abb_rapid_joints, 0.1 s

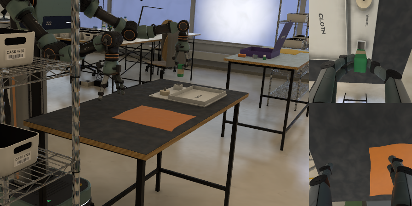R joints 38 -8 74 -7 -112 -88, 595 -174 122, 0 0 -100, 0 100 0, 126, tips 0 -75 146, 12 74 147, -12 74 147. L joints 45 37 53 26 -103 -22, 561 563 150, 0 0 -100, -100 0 0, 23, tips 0 20 145, 12 -20 147, -12 -20 147. Torso joints 769. Base. Camera 1570 -1490 533, -48 84 -26, 86 51 5
T_ROB_R: MoveAbsJ [38.0,-8.0,74.0,-6.8,-112.1,-87.7], vmax, fine, tool0;
T_ROB_R: g_MoveTo 126.1;
T_ROB_R: Set_thumb [0.0,-74.9,145.6];
T_ROB_R: Set_index [11.5,73.7,146.7];
T_ROB_R: Set_middle [-11.5,73.7,146.7];
T_ROB_L: MoveAbsJ [45.2,37.4,53.3,26.3,-103.4,-21.7], vmax, fine, tool0;
T_ROB_L: g_MoveTo 22.6;
T_ROB_L: Set_thumb [0.0,19.9,145.3];
T_ROB_L: Set_index [11.5,-19.8,146.6];
T_ROB_L: Set_middle [-11.5,-19.8,146.6];
Set_torso [768.7];
Set_base [0.0,0.0,0.0];

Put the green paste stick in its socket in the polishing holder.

T_ROB_R: MoveAbsJ [38.0,-7.9,74.0,-6.8,-112.1,-87.7], vmax, fine, tool0;
T_ROB_L: MoveAbsJ [45.2,37.4,53.5,26.3,-103.5,-21.6], vmax, fine, tool0;
T_ROB_L: g_MoveTo 7.6;
T_ROB_L: Set_thumb [0.0,3.5,139.1];
T_ROB_L: Set_index [11.5,-6.9,142.5];
T_ROB_L: Set_middle [-11.5,-7.0,142.8];
